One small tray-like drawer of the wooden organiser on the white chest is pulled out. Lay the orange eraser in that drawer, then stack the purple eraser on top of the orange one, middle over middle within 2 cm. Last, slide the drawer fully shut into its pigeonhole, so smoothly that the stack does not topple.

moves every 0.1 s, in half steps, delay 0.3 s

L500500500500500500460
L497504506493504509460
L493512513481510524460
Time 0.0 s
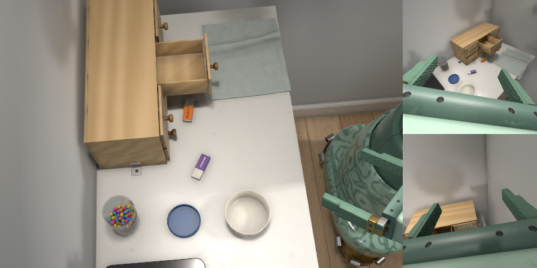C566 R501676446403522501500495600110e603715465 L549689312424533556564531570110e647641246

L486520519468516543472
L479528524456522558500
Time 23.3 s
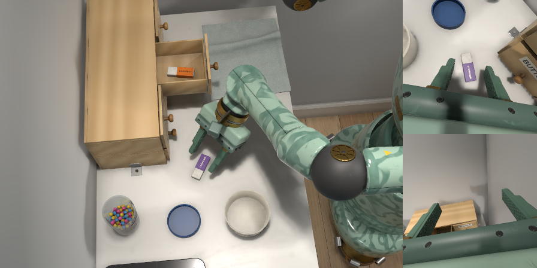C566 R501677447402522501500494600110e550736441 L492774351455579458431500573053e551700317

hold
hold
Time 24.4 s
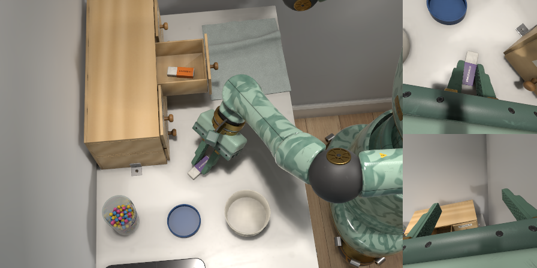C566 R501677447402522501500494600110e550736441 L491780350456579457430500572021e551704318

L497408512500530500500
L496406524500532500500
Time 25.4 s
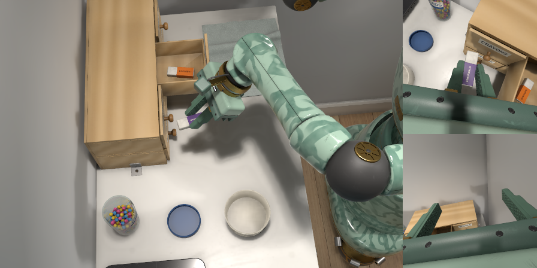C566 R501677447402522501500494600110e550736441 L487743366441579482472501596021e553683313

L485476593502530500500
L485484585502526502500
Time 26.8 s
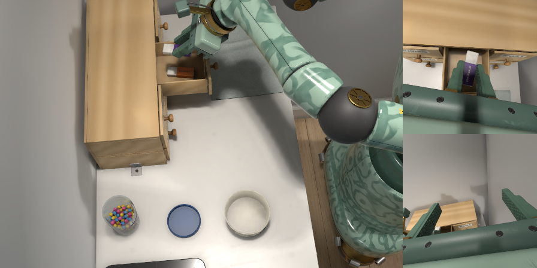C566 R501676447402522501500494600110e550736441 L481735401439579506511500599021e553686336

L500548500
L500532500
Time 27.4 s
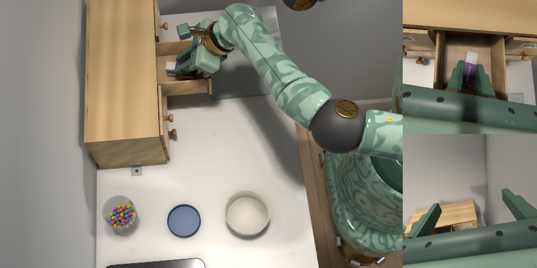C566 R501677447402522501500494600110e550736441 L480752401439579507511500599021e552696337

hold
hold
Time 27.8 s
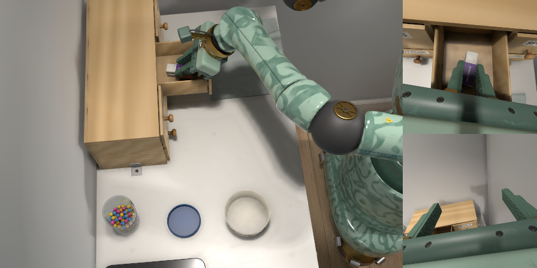C566 R501676446402522501500494600110e550736441 L480754401438578507511500599021e552697337

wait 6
L500500500500500500525
hold
hold
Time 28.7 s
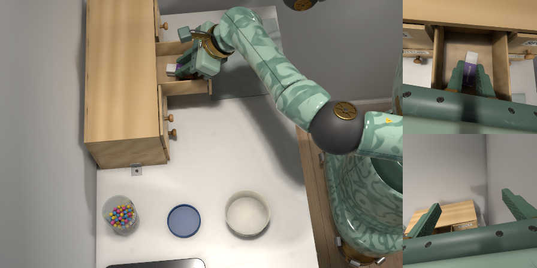C566 R501676447402522501500494600110e550736441 L480754401438578507511500599021e552697336

L502496500
L504494500
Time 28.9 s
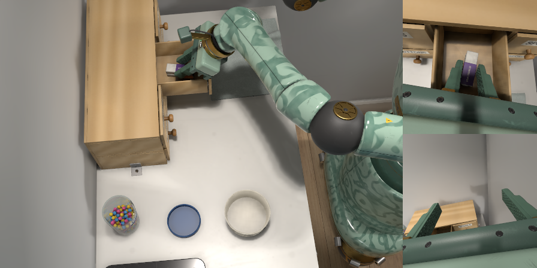C566 R501677447402522501500494600110e550736441 L480754401439579507511500599041e552697336

L508484499
L514468499
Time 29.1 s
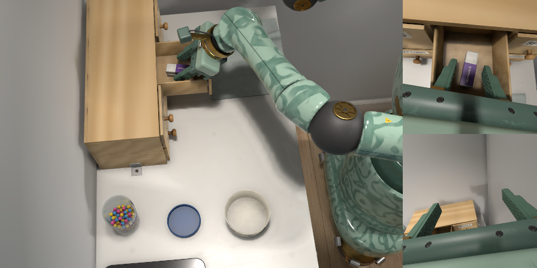C566 R501677447402522501500494600110e550736441 L480754401439579507511500599046e552697337

L528444501500500502500
L542430502500500504500
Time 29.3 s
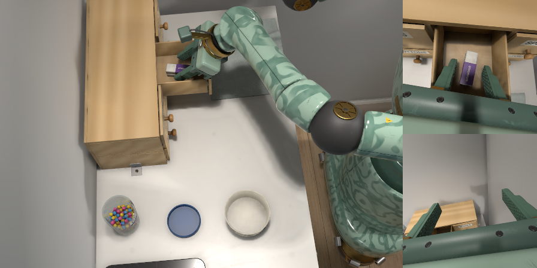C566 R501677447402522501500494600110e550736441 L481753401438579507511500599046e552697336

L558438504502500504500
L572460503501498506500
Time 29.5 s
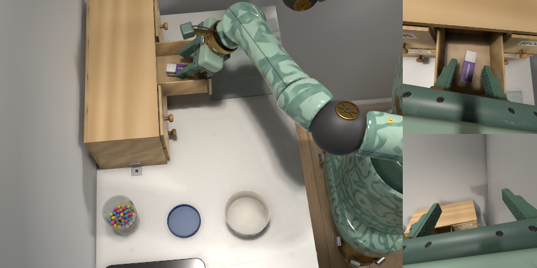C566 R501677447402522501500494600110e550736441 L483749401438578507511500599046e552694335

L578498504499498506500
L572532503500500504500
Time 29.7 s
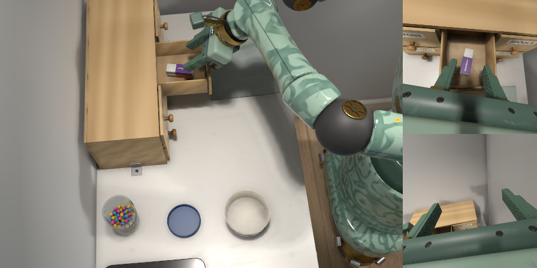C566 R501676447402522501500494600110e550736441 L488741402437577507511500599046e552688333

L550552501500500502500
L524556498500500502500
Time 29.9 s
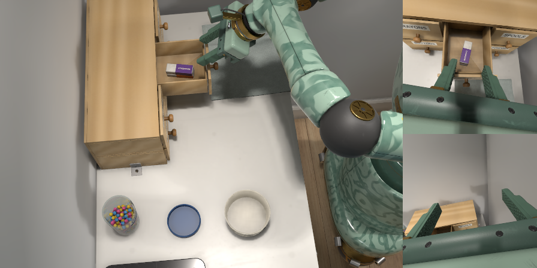C566 R501676447402522501500494600110e550736441 L496738402434575507511500599046e553683330

L508546501
L500530500
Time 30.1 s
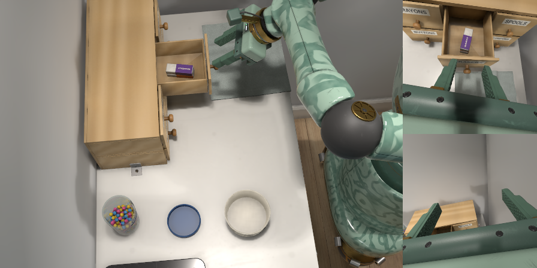C566 R501677447402522501500494600110e550736441 L503742403433574508511500599046e553683329

hold
hold
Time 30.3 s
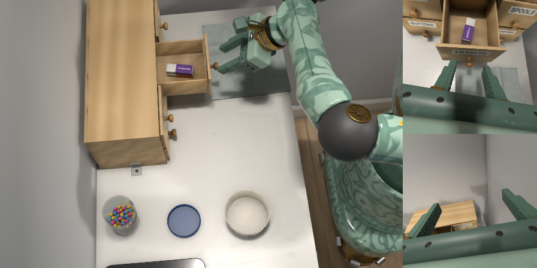C566 R501677447402522501500494600110e550736441 L505748402433574507511500599046e552685329

L500498500
L492500499
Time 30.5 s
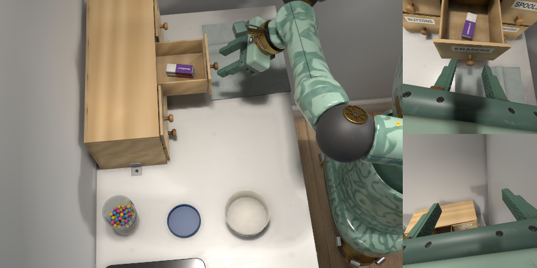C566 R501677447402522501500494600110e550736441 L505751402433574507511500599046e552688330

L486500499
L482498498
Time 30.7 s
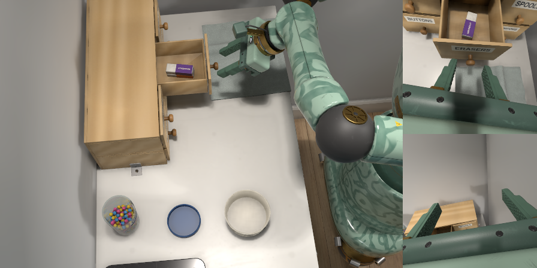C566 R501676447402522501500494600110e550736441 L505751402433574507511500599046e552688330

L480498498
L470498499
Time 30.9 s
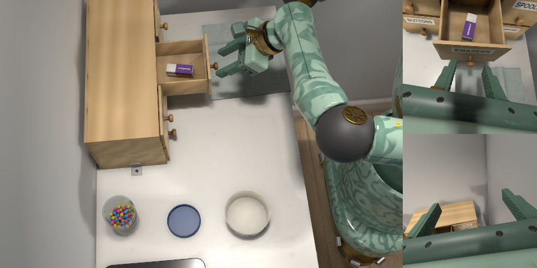C566 R501676447402522501500494600110e550736441 L503751402433574507511500599046e552688330

L458498498
L452498497
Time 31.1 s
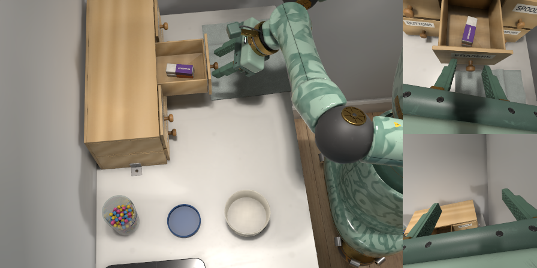C566 R501677447402522501500494600110e550736441 L501751402433574507511500599046e552689330

L452498497
L454498497
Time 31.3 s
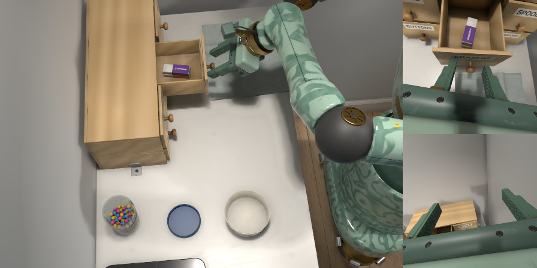C566 R501676447402522501500494600110e550736441 L498751402433574507511500599046e552690330

L454496497
L452496497
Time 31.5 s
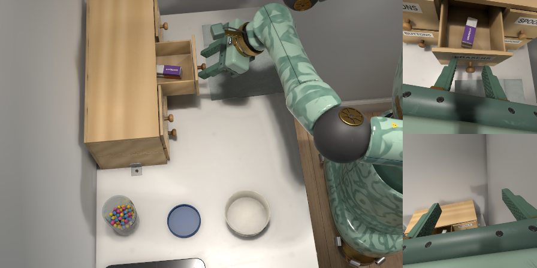C566 R501676447402522501500494600110e550736441 L493751402433574507511500599046e552691331

L454496497
L460496498
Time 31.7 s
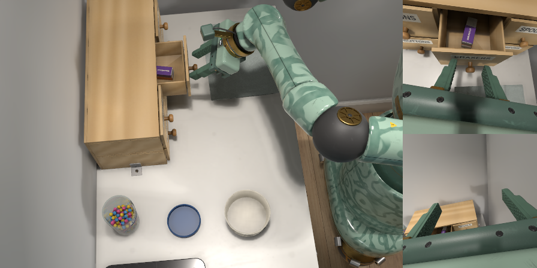C566 R501676447402522501500494600110e550736441 L488751401433574507511500599046e551693332

L466496497
L474498497
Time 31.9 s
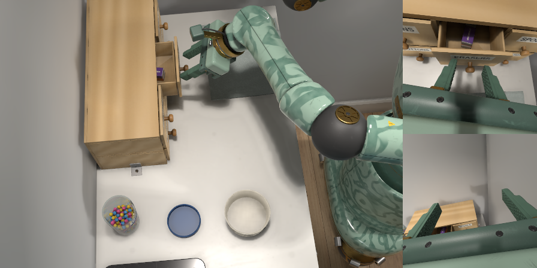C566 R501676447402522501500494600110e550736441 L483751401434574507511500599046e551694333

L480498498
L484498498
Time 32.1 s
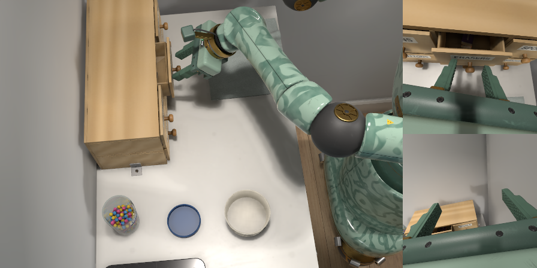C566 R501676447402522501500494600110e550736441 L479751401434574507511500599046e552696335

L488498499
L492498499
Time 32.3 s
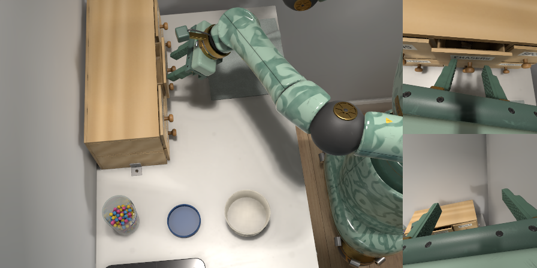C566 R501676447402522501500494600110e550736441 L476751401433574507511500599046e552697336

hold
L496498500
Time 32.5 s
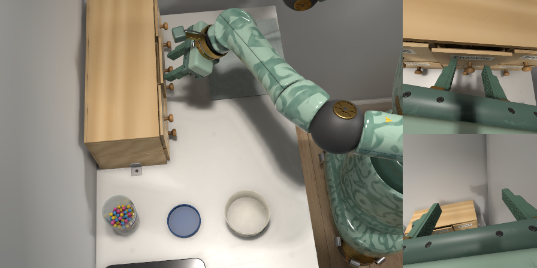C566 R501676447402522501500494600110e550736441 L475751400433574507511500599046e552697337

L496498500
L496498500
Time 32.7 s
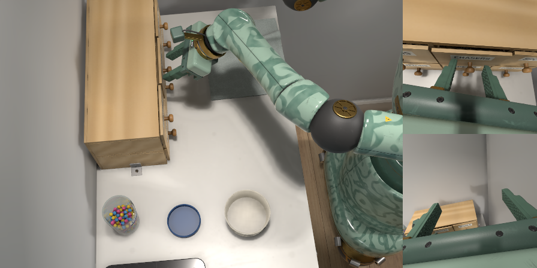C566 R501676447402522501500494600110e550736441 L474751400433574507511500599046e552698338

L496498500
L496498500
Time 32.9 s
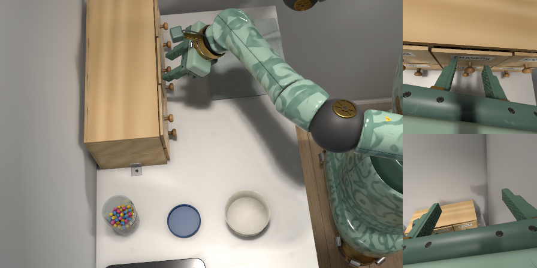C566 R501676447402522501500494600110e550736441 L474751400433574507511500599046e552698338

L496498500
hold
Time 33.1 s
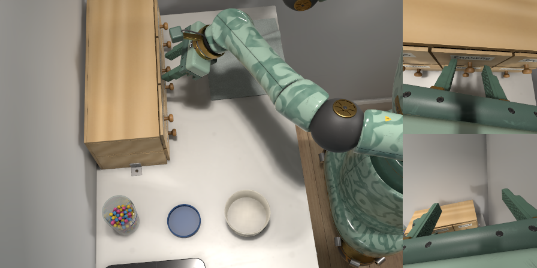C566 R501676447402522501500494600110e550736441 L474751400433574507511500599046e552698338

L494498499
hold
hold
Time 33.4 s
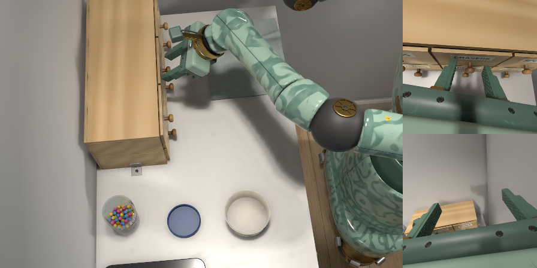C566 R501676447402522501500494600110e550736441 L473751400433574507510500599046e552698338

hold
L516498502500502504540
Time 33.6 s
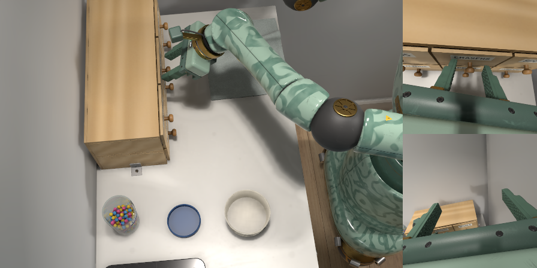C566 R501676447402522501500494600110e550736441 L473751400434574507510500599046e552698338

L542496502500502504540
L574490503500500500540
L594476505500500500524
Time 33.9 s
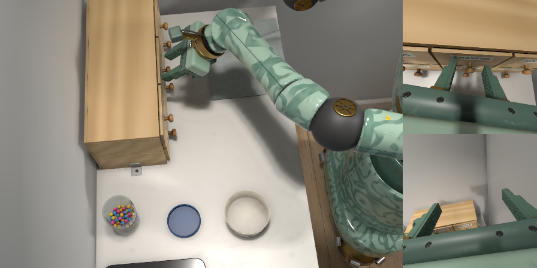C566 R501676447402522501500494600110e550736441 L473751400434574507510500599046e552698339

L592464505
L576460504
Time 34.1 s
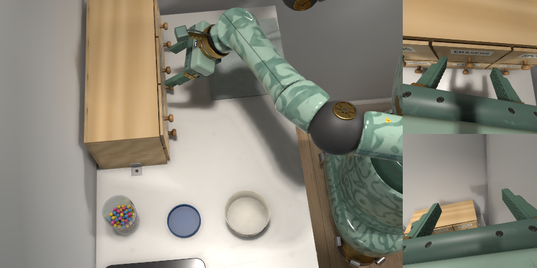C566 R501677447402522501500494600110e550736441 L477751401432573507511500599086e552696335

L556464504
L538474502
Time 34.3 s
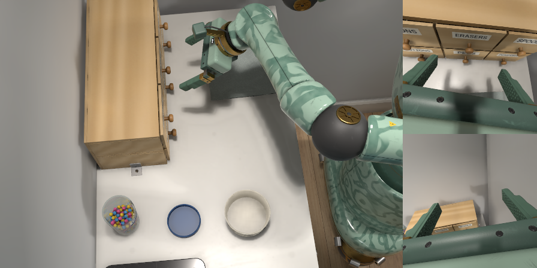C566 R501677447402522501500494600110e550736441 L487748401432573507511500599110e551691331

L520486500
hold
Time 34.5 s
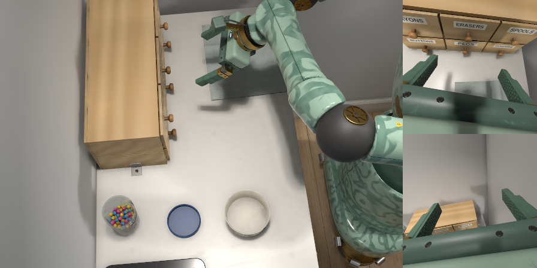C566 R501676447402522501500494600110e550736441 L495744402432573508511500599110e552686329

hold
hold
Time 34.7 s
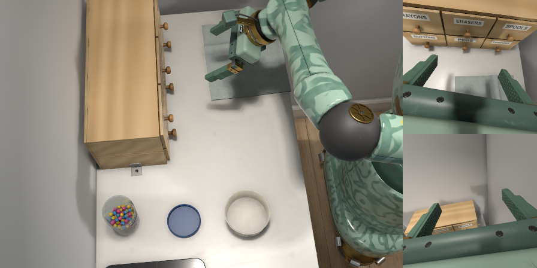C566 R501677447402522501500494600110e550736441 L499741402432573508511500599110e553683329

hold
hold
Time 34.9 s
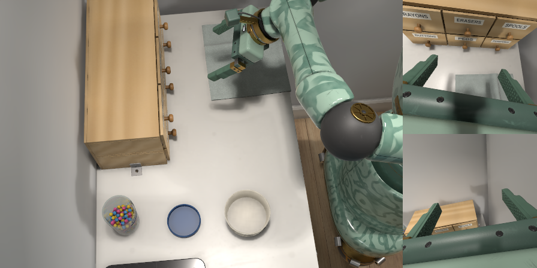C566 R501677447402522501500494600110e550736441 L500740402432573507511500599110e553683328

hold
hold
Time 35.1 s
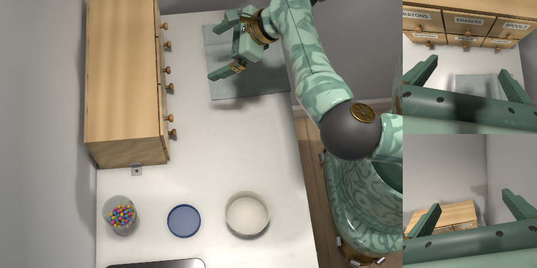C566 R501677447402522501500494600110e550736441 L500740402432573507511500599110e553683329

hold
hold
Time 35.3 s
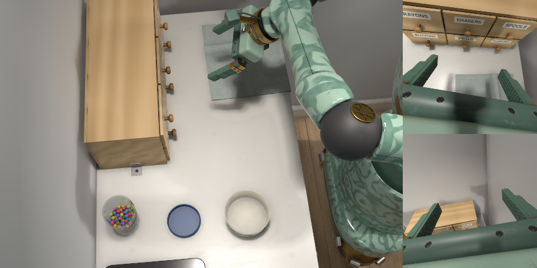C566 R501677447402522501500494600110e550736441 L500740402432573507511500599110e553683329

hold
hold
